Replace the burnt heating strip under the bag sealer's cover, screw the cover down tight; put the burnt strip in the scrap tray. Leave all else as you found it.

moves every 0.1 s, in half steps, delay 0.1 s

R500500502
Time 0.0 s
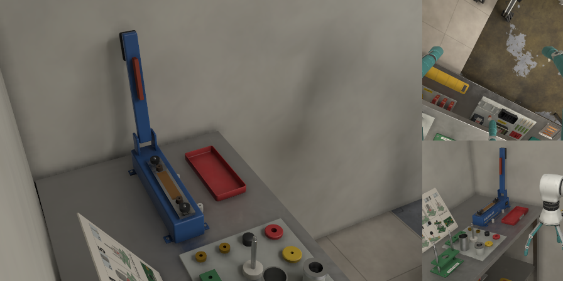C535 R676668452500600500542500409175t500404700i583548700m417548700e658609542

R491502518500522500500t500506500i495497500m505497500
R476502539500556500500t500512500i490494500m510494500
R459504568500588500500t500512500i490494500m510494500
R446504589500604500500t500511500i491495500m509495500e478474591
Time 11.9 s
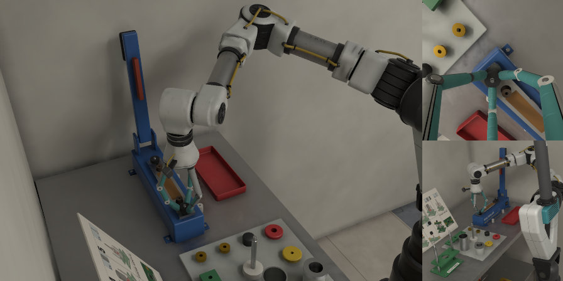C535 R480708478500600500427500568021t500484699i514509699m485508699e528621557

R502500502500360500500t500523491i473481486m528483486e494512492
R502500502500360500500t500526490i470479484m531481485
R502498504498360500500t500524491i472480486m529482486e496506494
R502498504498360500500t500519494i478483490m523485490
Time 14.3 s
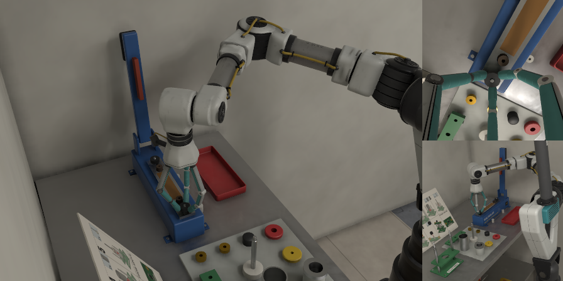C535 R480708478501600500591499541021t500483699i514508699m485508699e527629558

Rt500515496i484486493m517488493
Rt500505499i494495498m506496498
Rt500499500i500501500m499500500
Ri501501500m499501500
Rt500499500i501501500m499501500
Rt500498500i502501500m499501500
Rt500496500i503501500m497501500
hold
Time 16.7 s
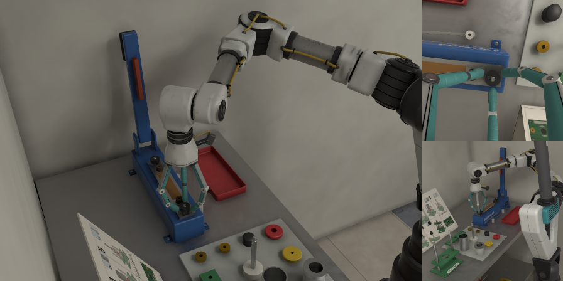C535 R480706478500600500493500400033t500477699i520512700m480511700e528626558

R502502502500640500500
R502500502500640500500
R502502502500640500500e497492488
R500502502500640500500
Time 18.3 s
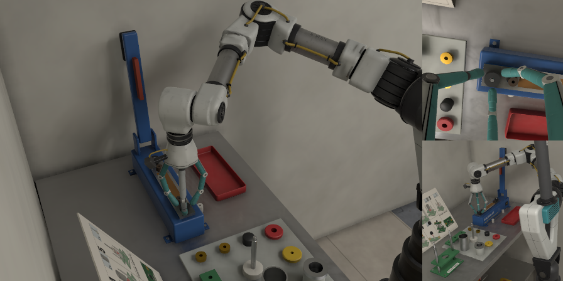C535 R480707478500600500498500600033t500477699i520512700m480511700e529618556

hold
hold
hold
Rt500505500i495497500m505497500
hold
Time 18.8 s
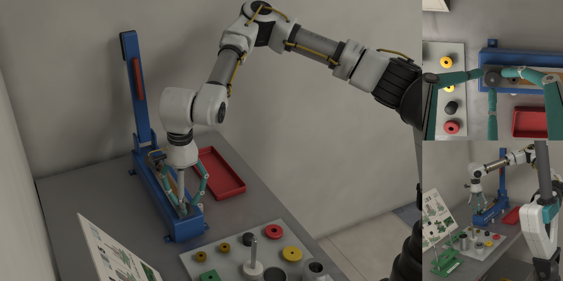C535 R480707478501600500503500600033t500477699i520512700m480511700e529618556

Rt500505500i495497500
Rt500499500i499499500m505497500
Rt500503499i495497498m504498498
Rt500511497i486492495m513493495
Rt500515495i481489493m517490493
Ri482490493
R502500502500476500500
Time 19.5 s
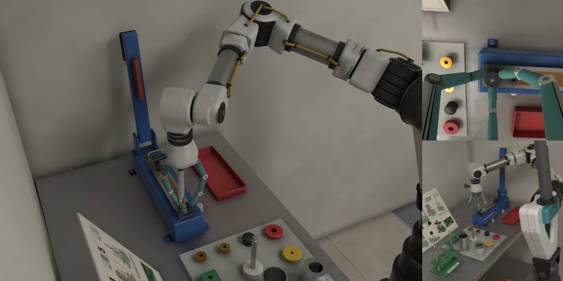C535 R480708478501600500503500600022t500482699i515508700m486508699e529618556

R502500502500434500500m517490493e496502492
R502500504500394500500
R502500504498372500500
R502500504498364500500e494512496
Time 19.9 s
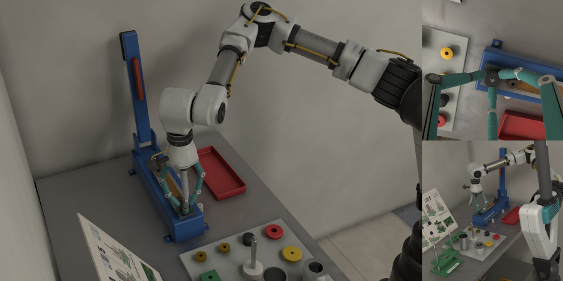C535 R480708478500600500475500597022t500482699i515509699m486508699e528619556

R502500504498362500500t500513496i482489493m518489493
R502500504498360500500e494506492
R502500504498360500500t500515495i479488491m521488491
R502500504500360500500t500517494i477487490m523487490
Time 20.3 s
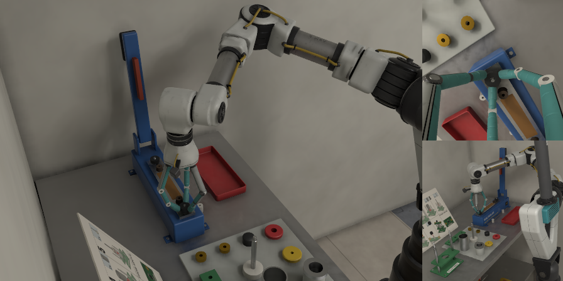C535 R480707478501600500414501551022t500482699i515509699m486508699e528621557

R502500504500360500500t500518494i476486490m524486490e494512494
R502500504500360500500m524486489
R502500504498360500500i475486489e494504494
R502500504498360500500
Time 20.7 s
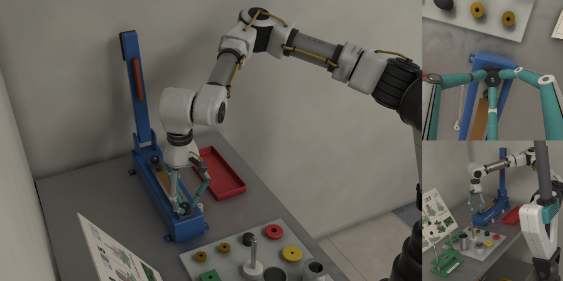C535 R480707478501600500403501474021t500483698i515509699m486508699e528623557

R502500504498360500500
R500500502500360500500e494508492
R500500502500360500500
R500500502500360500500t500514495i480488491m521488491
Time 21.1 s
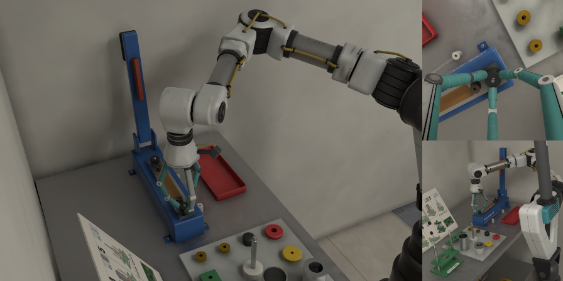C535 R480707478501600500451500413021t500483698i514509699m486508699e528625558

R502500504498360500500t500511496i483490493m517490493e496504494
R502500504498360500500t500511497m518490493
R502500504498360500500
R502500502500360502500i484489494
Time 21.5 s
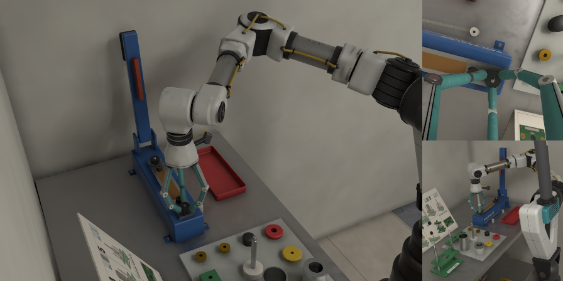C535 R480707478501600500528500404022t500483698i514509699m485508699e528626558

R500500502500360502500e494504490
R502500502500360500500
R500500504500360500500
R500500504498360500500e496506494
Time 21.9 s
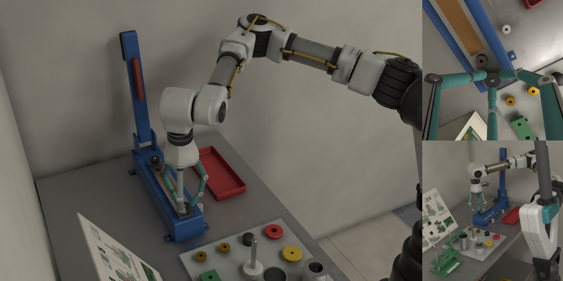C535 R480707478500600500588500452022t500482699i514509699m485508699e527628558

R502500504498360500500
R502500502498384500500
R502500502500426500500
hold
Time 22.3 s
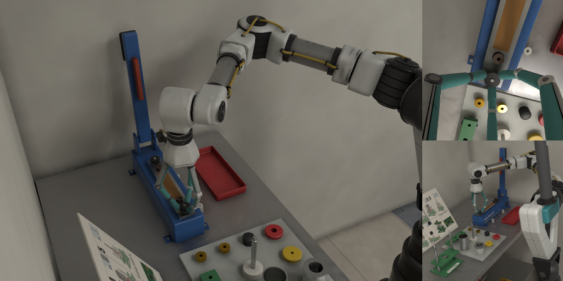C535 R480707478501600500596499527022t500482699i514509699m485508699e527629559

hold
hold
hold
Rt500509497i488493495m515494495
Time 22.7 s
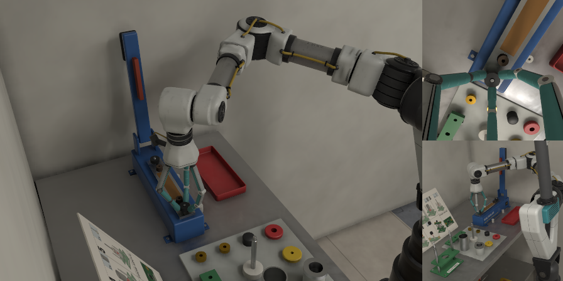C535 R480707478501600500591499541022t500482699i514509699m485508699e527630558

Rt500503499i496498499m505498499
Rt500499500i501500500m499500500
Rt500499500i501501500m499501500
Rt500498500i501501500m498501500
Rt500498500i502501500m498501500
Rt500497500i502501500m497501500
Rt500498500i503502500m497502500
hold
Ri502501500m499502500
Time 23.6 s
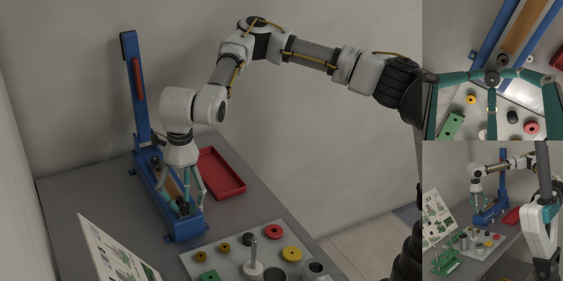C535 R480707478501600500591499541032t500477699i519511700m480510700e527629558

R500502504500508500500
R500500504500544500500e498494494
R500498502500586500500
R502496502500618500500e498488492
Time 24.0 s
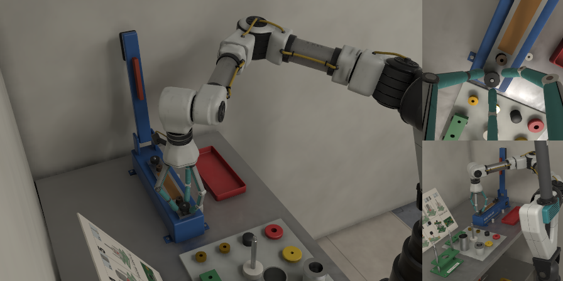C535 R480707478501600500596499529034t500477699i520512700m479512700e527629558

R502498502500634500500
R502500504500638500500e498484490
R502500502500640500500
R502500502500640500500
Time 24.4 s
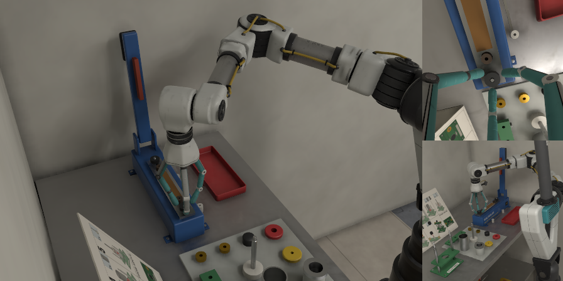C535 R480706478501600500590499457034t500477699i520512700m479512700e527628558

R502502502502640500500e496494490
R500502504502640500500
R500502502500640500500e497490488
R500500502500640500500
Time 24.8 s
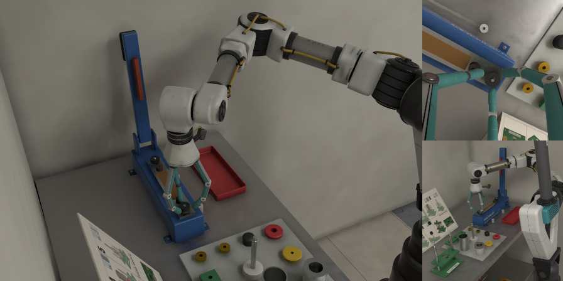C535 R480707478500600500532500405034t500477699i520512700m479512700e527627558

R502500502500638500500e498484490
R502502504500638500500
R500502502500640500500e497484488
R502502502500640500500
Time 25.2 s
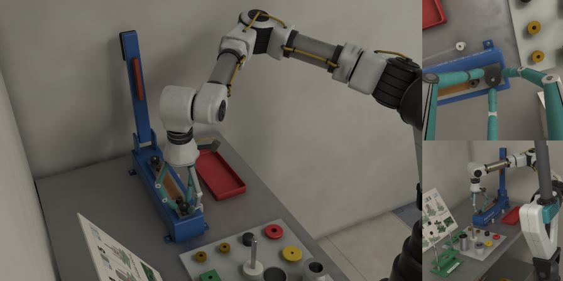C535 R480706478500600500456500410034t500477699i520512700m479512700e528625558

R502500502500640500500
R502502502500640500500e499486488
R500502504500640500500
R500502504500640500500
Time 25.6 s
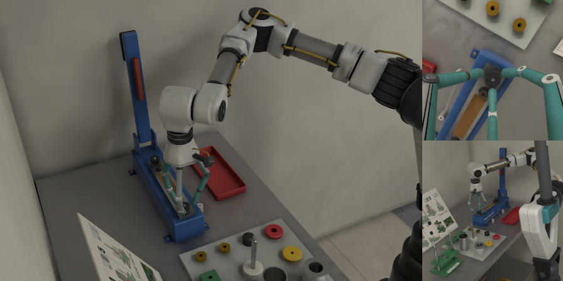C535 R480707478500600500405500469034t500477699i520512700m479512700e528623557

R500500502500640500500e500486490
R500502502500640500500
R502500502500640500500
R502500504500640500500e499482486
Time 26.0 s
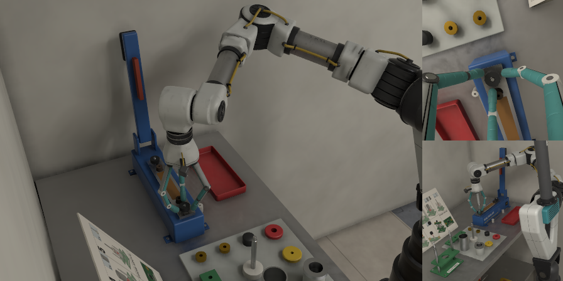C535 R480707478500600500412500547034t500477699i520512700m479512700e528621557

R502502504500640500500
R502504502500638500500
R502506502500632500500e499484486
R502506502500596500500
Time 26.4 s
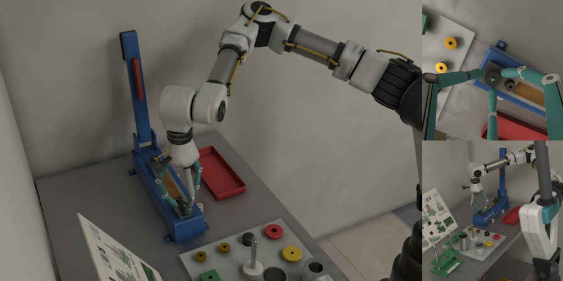C535 R480707478500600500471500596034t500477699i520512700m479512700e529619556

hold
R500502502500520500500
hold
hold
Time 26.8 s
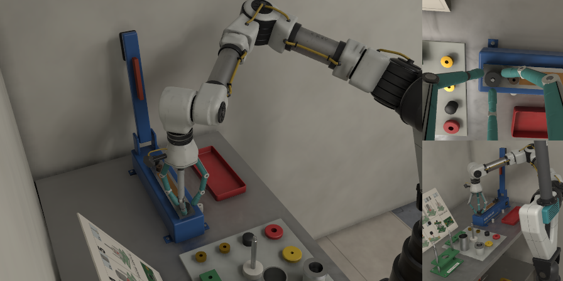C535 R480707478500600500503500600034t500477699i520512700m479512700e529617556

hold
Rt500504501i495497500m505497500
hold
Rt500505500i495497500m505497500
Rt500506500i495497500m505497500
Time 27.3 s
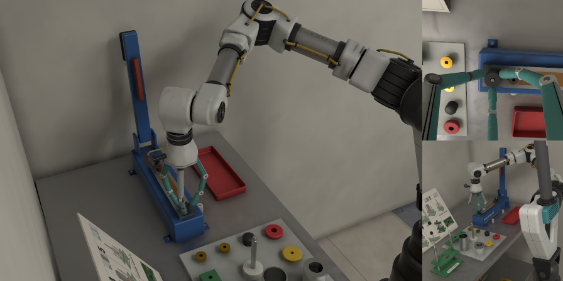C535 R480707478501600500503500600025t500481700i516509700m483509700e529617556

Rt500502499i498499499m502499499
Rt500508497i489494496m511494496
Rt500515494i481488491m520489491
Rt500520493i475485489m526485489
R502500504500476500500m525486489
R502500504500434500500t500513496i483490494m517490494
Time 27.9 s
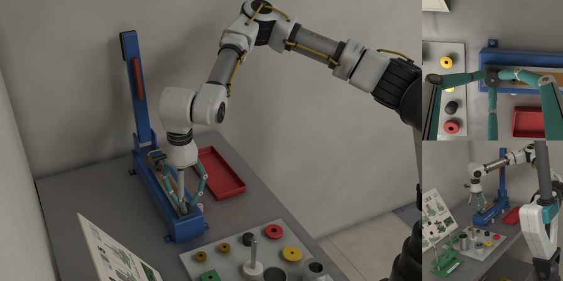C535 R480707478501600500503500600021t500483699i514509699m485508699e529617556

R502500502500396500500
R502500502498372500500i485489494e494510494
R502500502498364500500i485488493
R502500504498360500500
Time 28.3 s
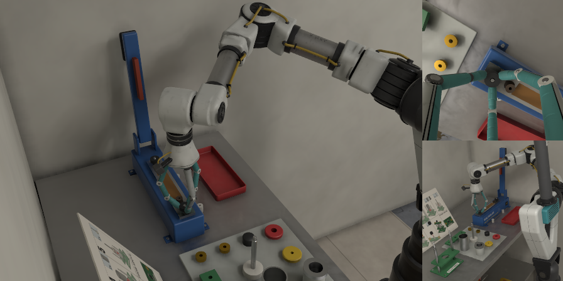C535 R480707478501600500449500586021t500483699i513510699m485508699e528619556

R502500504498360500500e494512496
R502500504498360500500
R502500504500360500500
R502500504500360500500e496512494
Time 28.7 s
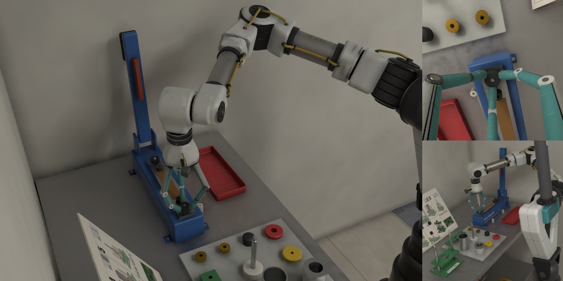C535 R480707478501600500403501523021t500483699i514509699m485509699e528621557

R502500504500360500500t500515495i482486492m520489492
R502500504498360500500t500517494i479485490m522488490e496506494
R502500504498360500500t500519493i477483489m525486489
R502500504498360500500
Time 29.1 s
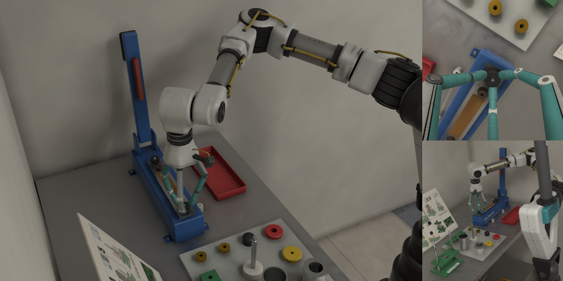C535 R480707478501600500415500447021t500483699i514509699m486509699e528623557

R502500502500360500500t500518494m523485490e494508492
R502500502500360500500
R502500504500360500500e496504494
R502500504498360500500t500515495i481485491m520487491
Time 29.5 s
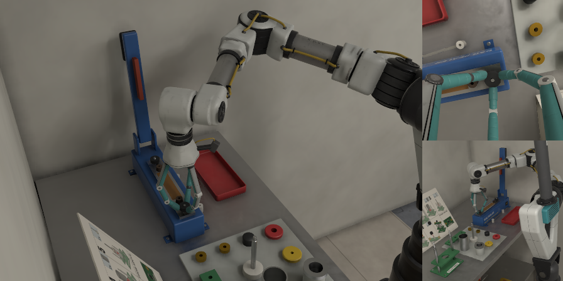C535 R480707478501600500479500402021t500483699i514509699m486509699e528625558

R502500504498360500500t500513496i483486493m518488493
R502500504498360500500t500515495i481485491m520487491e496504494
R502500504500360502500t500517494i479483490m523486490
R502500504500360502500t500518494i478483489m524485489
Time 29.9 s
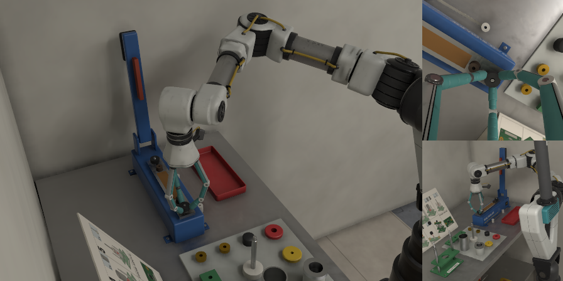C535 R480707478501600499555499416021t500483699i513509699m485509699e527627558

R502500504500360502500e494504490
R500500504500362500500t500512496i485487493m517490493
R500500504500362500500t500514495i483485492m520488492
R500500504498360500500t500517495i481484491m522487491e494510492
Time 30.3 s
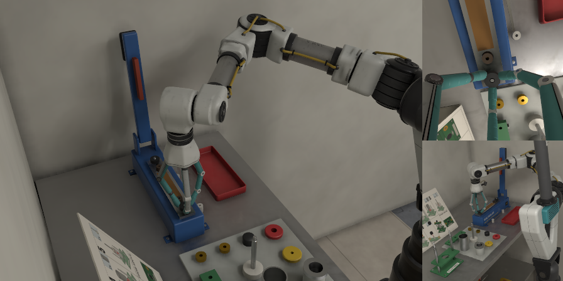C535 R480707478500600500598500480021t500483699i513509699m485509699e527628558

R500500504498384500500t500519494i479483490m525486490
R500500502500426500500t500516495i482485491m521488491
Rt500518494i480483490m524487490
R502500502500488500500t500519494i479482490m525486490
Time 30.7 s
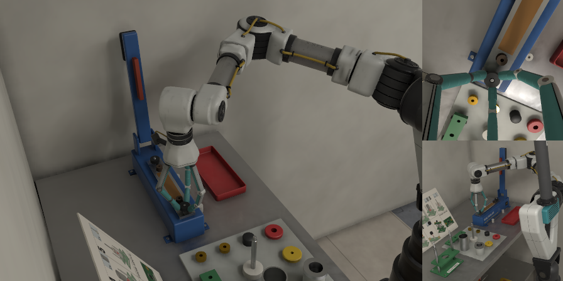C535 R480707478501600500592499538021t500483699i513509699m485508699e527629559

Rt500513496i486486493m517490493
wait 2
Rt500510497i489490495m513492495
Rt500503499i496497499m504497499
Rt500499500i501500500m499500500
Rt500499500i501501500m499501500
Rt500499500i502501500m499501500
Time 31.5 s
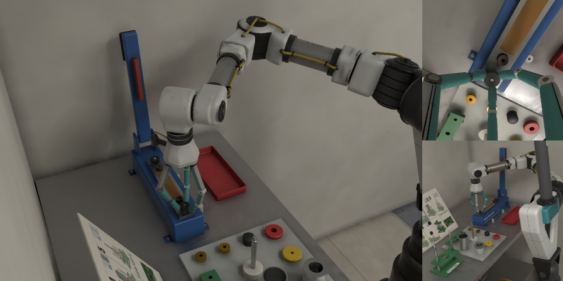C535 R480707478501600500591499541025t500481699i515509699m483509700e527629559

Rt500498500m499501500
Rt500497500i502501500m498502500
Rt500498500i503501500m498502500
Rt500499500i503501500m498501500
Rt500499500
R500500502500508500500m499500500
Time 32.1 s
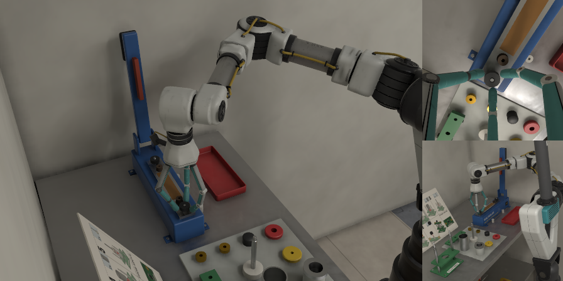C535 R480707478501600500591499541032t500478699i519511700m481511700e527629558

R500500502500546500500i501500500
R500498502500590500500e498490492
R502498504500624500500
R502498504500638500500e498484490
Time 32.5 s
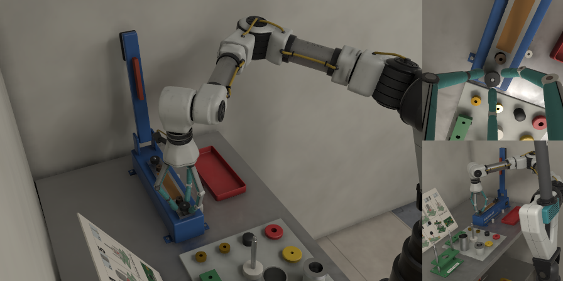C535 R480707478501600500598499521033t500477699i520511700m480511700e527629558

R502500504500644500500
R500500502500646500500
R500500502502646500500e497488488
R500500502502646500500
